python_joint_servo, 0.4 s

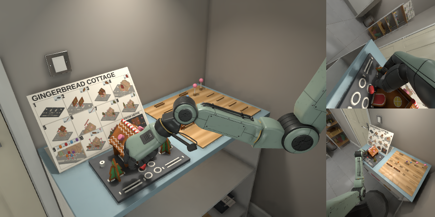R joints -62 12 98 7 -62 -44, 350 550 63, 41 13 -90, -15 99 7, 0, tips 19 43 149, 21 70 150, 7 53 90, -13 48 80. Torso joints 729. Camera -253 689 631, 80 -32 -50, -39 -92 -4
arm.servo_j([-1.086, 0.202, 1.706, 0.127, -1.089, -0.775])
arm.gripper.move(0.000)
arm.move_thumb(0.019, 0.043, 0.149)
arm.move_index(0.021, 0.070, 0.150)
arm.move_middle(0.007, 0.053, 0.090)
arm.move_ring(-0.013, 0.048, 0.080)
torso.move(0.729)

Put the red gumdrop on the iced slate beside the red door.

arm.servo_j([-1.042, 0.170, 1.728, 0.217, -1.047, -0.884])
arm.gripper.move(0.019)
arm.move_thumb(0.019, 0.029, 0.149)
arm.move_index(0.020, 0.082, 0.150)
